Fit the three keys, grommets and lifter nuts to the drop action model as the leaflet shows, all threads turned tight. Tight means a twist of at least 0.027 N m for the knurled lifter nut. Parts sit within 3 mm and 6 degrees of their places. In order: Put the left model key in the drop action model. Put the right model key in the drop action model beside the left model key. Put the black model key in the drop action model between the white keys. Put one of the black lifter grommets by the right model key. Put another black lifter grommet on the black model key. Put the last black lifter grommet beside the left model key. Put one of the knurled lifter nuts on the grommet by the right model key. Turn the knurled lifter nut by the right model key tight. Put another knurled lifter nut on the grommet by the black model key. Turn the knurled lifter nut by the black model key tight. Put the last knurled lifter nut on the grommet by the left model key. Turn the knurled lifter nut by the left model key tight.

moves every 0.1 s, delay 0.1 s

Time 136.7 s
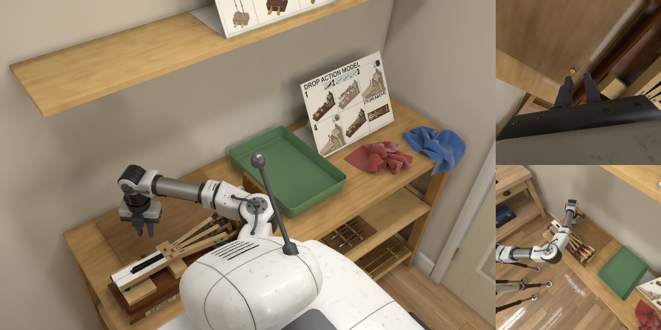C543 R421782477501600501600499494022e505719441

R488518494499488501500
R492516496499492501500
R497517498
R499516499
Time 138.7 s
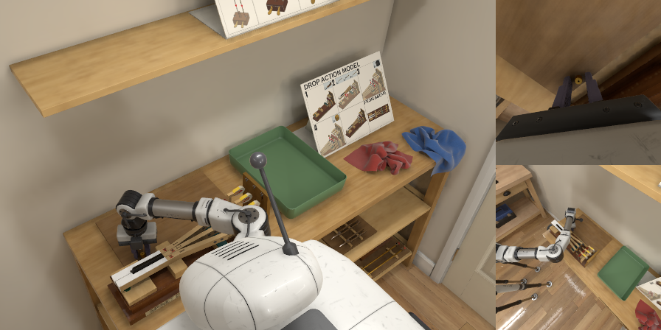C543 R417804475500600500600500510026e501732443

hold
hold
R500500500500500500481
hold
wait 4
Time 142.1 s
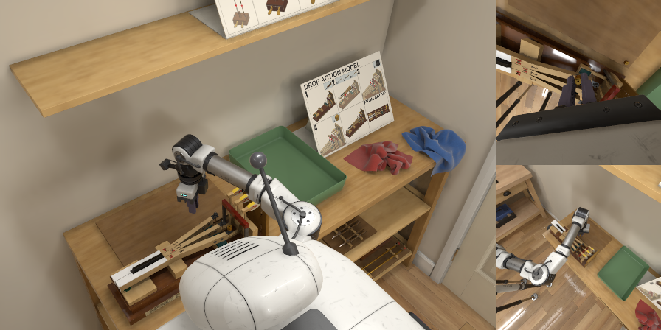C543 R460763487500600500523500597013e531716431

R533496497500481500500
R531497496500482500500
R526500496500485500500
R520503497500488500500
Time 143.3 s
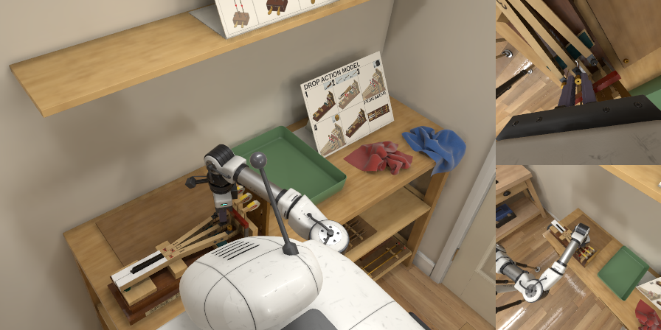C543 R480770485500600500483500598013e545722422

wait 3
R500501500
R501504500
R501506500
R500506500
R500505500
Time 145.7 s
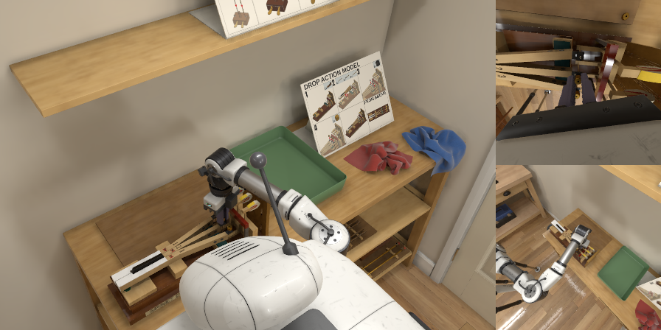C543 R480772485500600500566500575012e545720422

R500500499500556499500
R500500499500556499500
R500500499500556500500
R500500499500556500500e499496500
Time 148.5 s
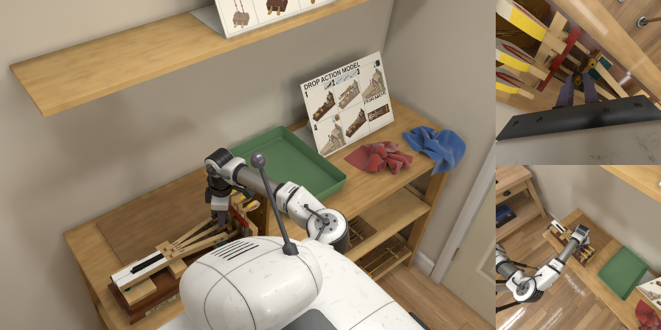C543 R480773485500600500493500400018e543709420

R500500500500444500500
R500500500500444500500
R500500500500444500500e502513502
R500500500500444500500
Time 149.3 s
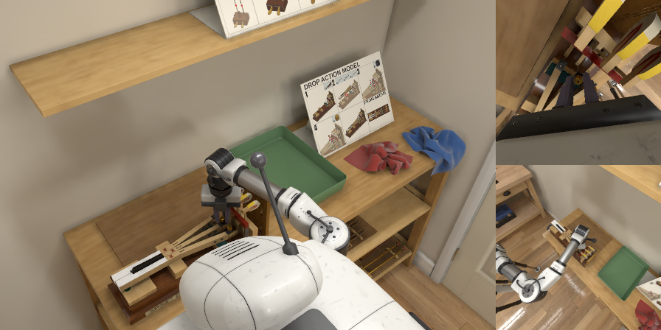C543 R480773485500600501600500506018e545717421

R500500500500444500500
R500500500500444500500
R500500500500444500500
R500500500500444500500
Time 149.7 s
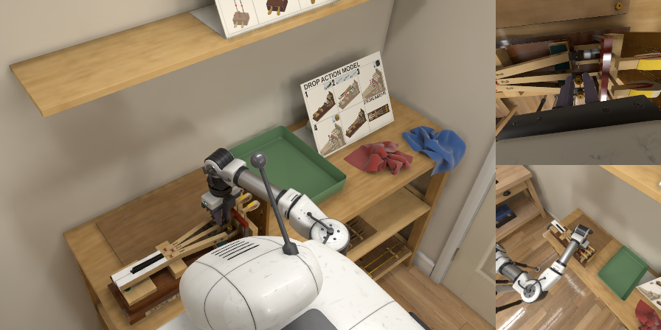C543 R480772484500600501565500576018e545720422

R500500500499444500500
R500500500499444500500e499508502
R500500500500444500500
R500500500500444500500
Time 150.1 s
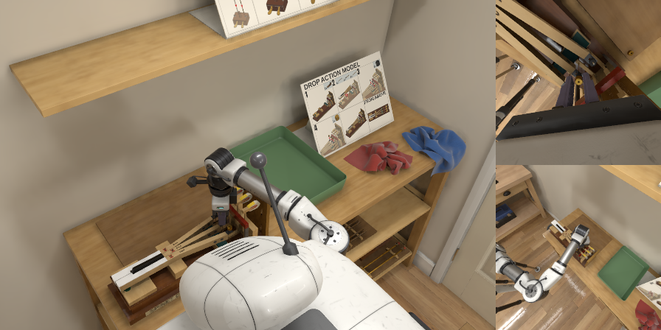C543 R480773484500600500491500600018e545722422

R500500500500444500500
R500500500500444500500
R500500500500444500500
R500500500499444500500
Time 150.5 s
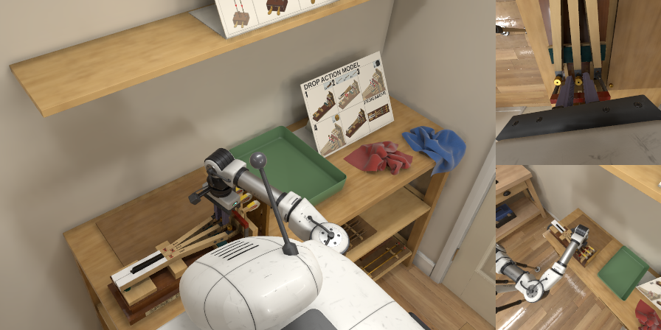C543 R480773484500600501422500563018e545724422

R500500500499444500500
R500500500500444500500
R500500500500444500500e501507500
R500500500500448500500
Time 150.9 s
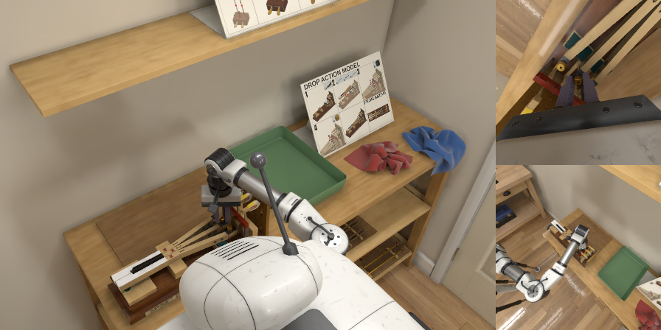C543 R480772484500600501401500488018e545725422

R500500500500466500500
hold
R500500500500498500500
hold
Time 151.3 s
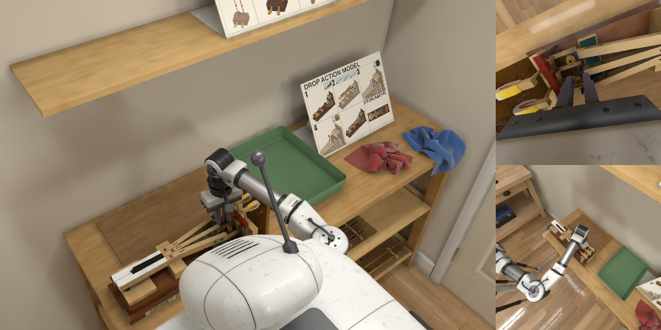C543 R480772484500600501413500450018e545727422

R500500501500500500490
R500500500500501500500
R500500500500503500500
R500500500500507500500
R500500500500513500500
R500500500500529500500
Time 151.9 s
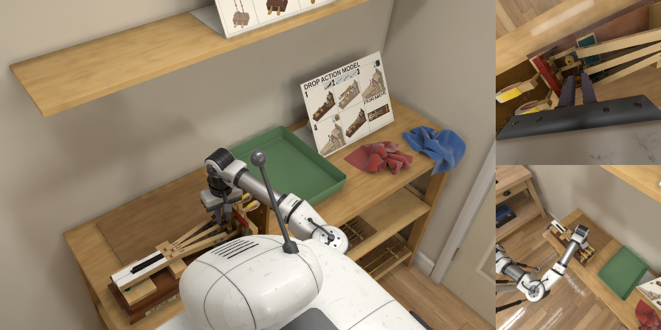C543 R480773485500600500410500456013e545727423

R500500500500545500500
R500500500500554500500
R500500500500556500500
R500500500500556500500
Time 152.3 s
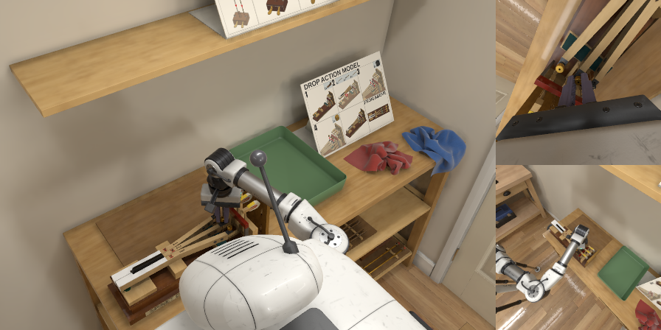C543 R480773485500600500402500518012e545726422

R500500500500556500500
R500500500500556500500
R501500500500556500500
R501500500500556500500
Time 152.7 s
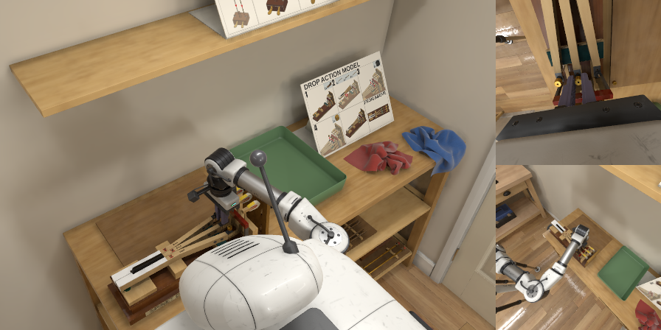C543 R480773485500600500445500583012e545724422

R501500500500556499500
R501500500500556499500
R501500500500556500500
R501500499500556500500e500497499
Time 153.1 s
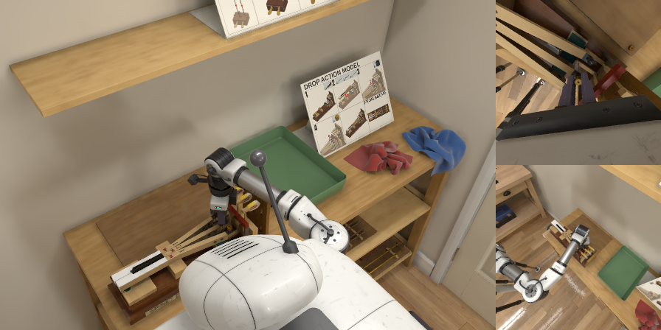C543 R480773485500600500521500598012e545722422

R501500499500556499500
R501500499500556499500
R501500499500556499500
R501500499500556500500
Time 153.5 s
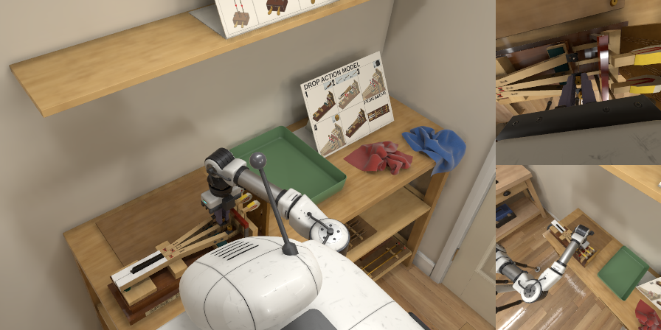C543 R480773485500600500579500561012e545720422

R501500499500556500500
R500500499500556499500
R500501499499556499500e499496500
R500501499499556500500
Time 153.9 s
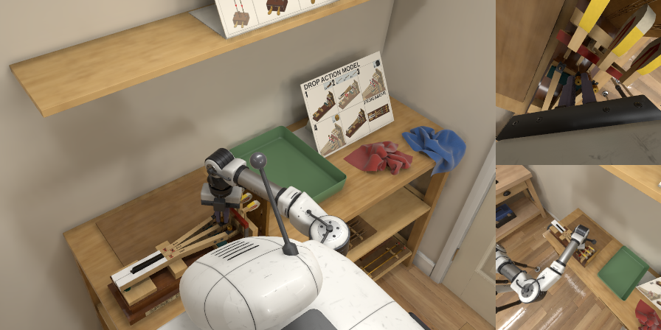C543 R480773485500600501599500486012e545716421

R500501499500556500500
R500501499500556499500
R500501499499556500500
R500501499499556500500
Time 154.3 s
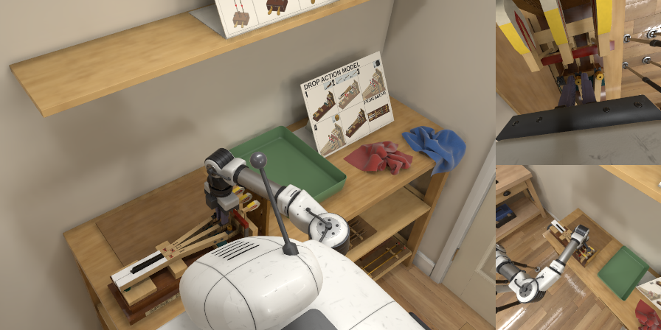C543 R480773485500600501551501414012e544714421

R500501499500556500500
R500501499500556499500
R500501499499552500500
R500501499499534500500
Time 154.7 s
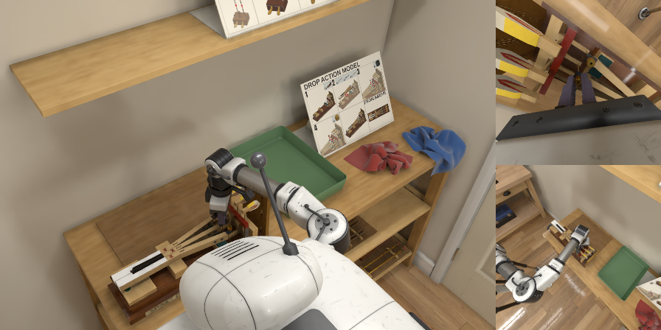C543 R480773485500600501483501401012e544709420

hold
hold
hold
R500500500500500500500
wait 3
R500500500500498500514
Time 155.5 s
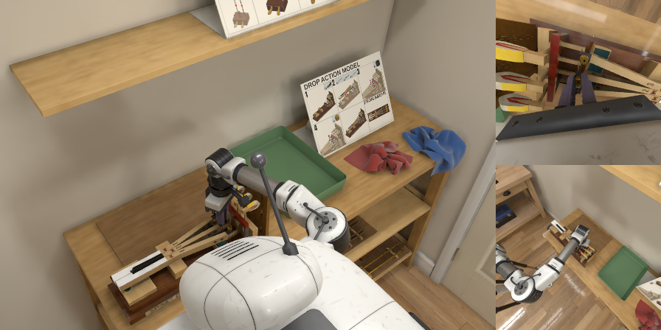C543 R480773485500600501454500411012e543707420

R500501499500497500506
R500501499500493500500
R500501500500487500500
R500500500500470500500
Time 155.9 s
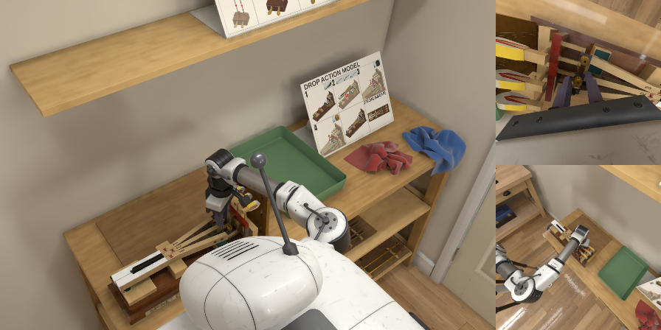C543 R480773484500600501461500408023e543708420

R500500500500455500500
R500500500500446500500
R500499501500445500500
R500500500500444500500
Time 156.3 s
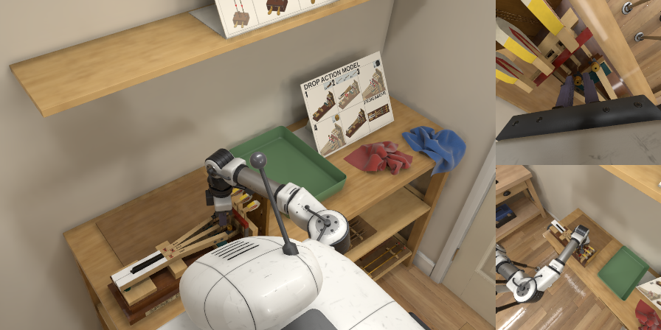C543 R480773485500600500523501403018e544710420

R500500500500444500500
R500500500500444500500e502513502
R500500500500445500500
R500500500500445500500
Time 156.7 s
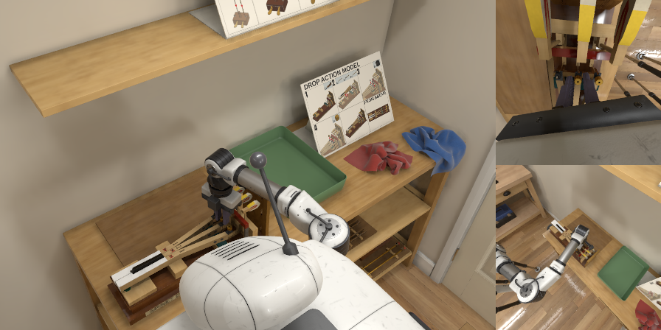C543 R480773485500600500586500449018e545715421

R500500500500444500500
R500500500500444500500
R500500500500444500500
R500500500500444500500
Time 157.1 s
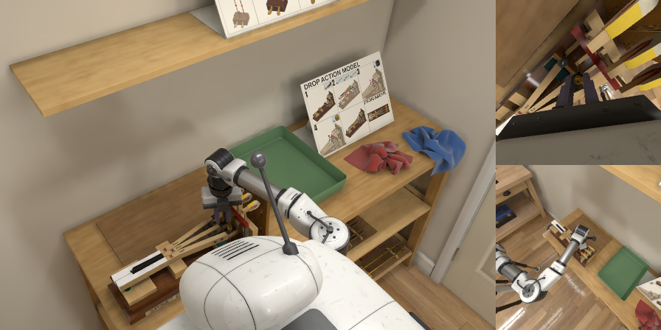C543 R480773485500600500599500515018e545718421

R500500500500445500500
R500500500500445500500
R500500500500444500500
R500500500499444500500
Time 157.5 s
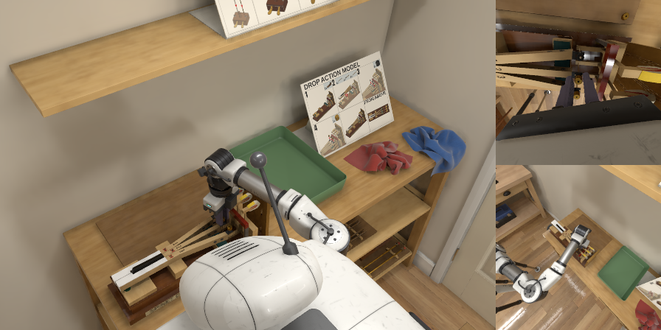C543 R480773485500600501550499587018e545720422

R500500500499444500500e499508502
R500500500500445500500
R500500500500445501500
R500500500500444500500
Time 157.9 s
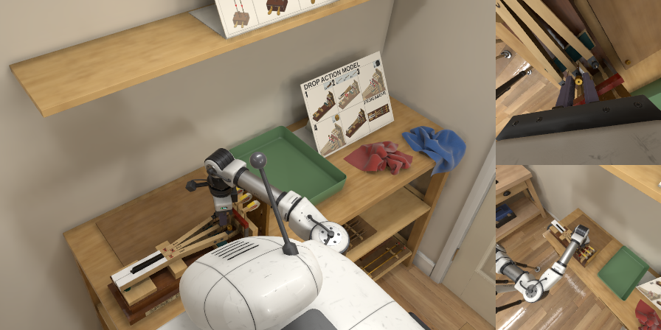C543 R480773484500600501473499596018e545723422

R500500500500444500500
R499500500500444500500
R500500500499445500500
R500500500500444500500
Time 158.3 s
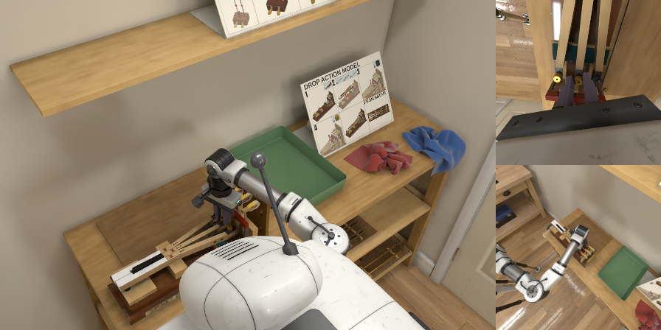C543 R480773484500600501412500548018e545724422

R500500501500444500500
R500500500500444500500e500508501
R500500500500448500500
R500501500500467500500
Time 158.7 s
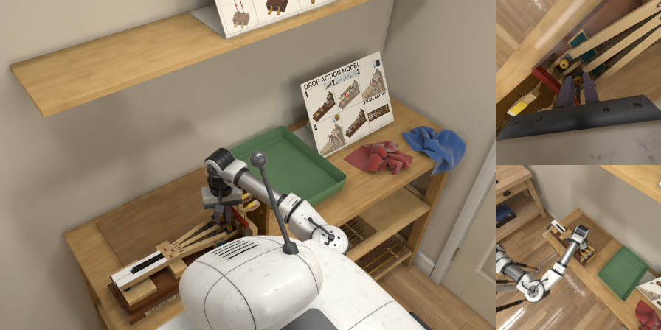C543 R480773484500600500404500471018e545726422

R500500500500487500500
hold
hold
R500500500500501500490
R500500500500503500500
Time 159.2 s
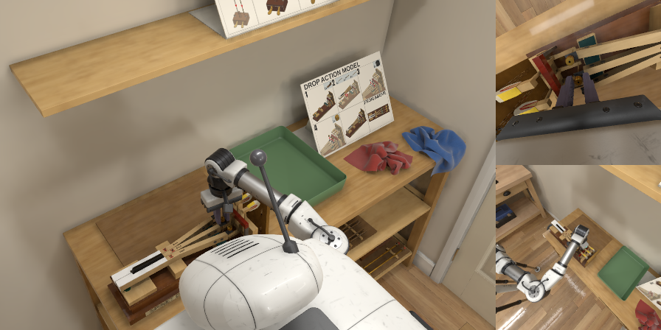C543 R480773484500600500412500453018e545727422

R500500500500507500500
R500500500500513500500
R500500500500529500500
R500500500500545500500
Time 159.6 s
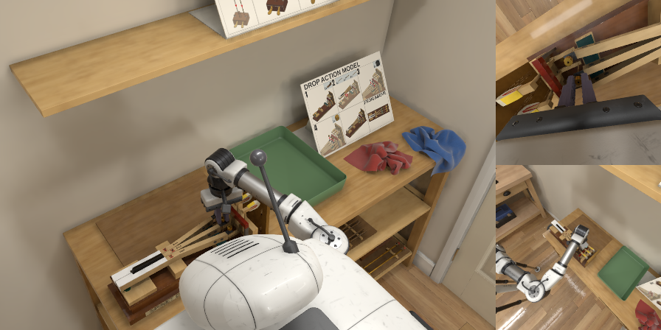C543 R480773484500600500409500459013e545727422

R500500500500554500500
R500500500500556500500
R500500500500556500500
R500501500500556500500
